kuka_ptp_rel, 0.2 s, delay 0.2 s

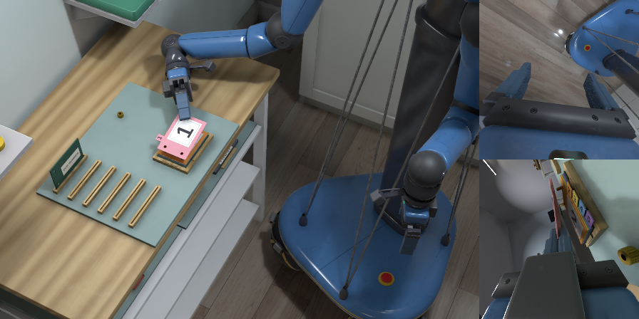R joints 48 11 64 75 -107 -12, 452 -324 75, 47 87 -17, -19 -9 -98, 6. L joints 21 -23 138 1 -114 116, 267 282 106, 3 -1 -100, -69 -72 -1, 94. Torso joints 673. Base. Camera 1164 850 1607, -38 -50 -78, -80 61 0

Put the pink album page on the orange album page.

R: PTP_REL {A1 0.01, A2 0.43, A3 -1.69, A4 -0.07, A5 0.17, A6 -1.03}
R: GRIP(0.0)
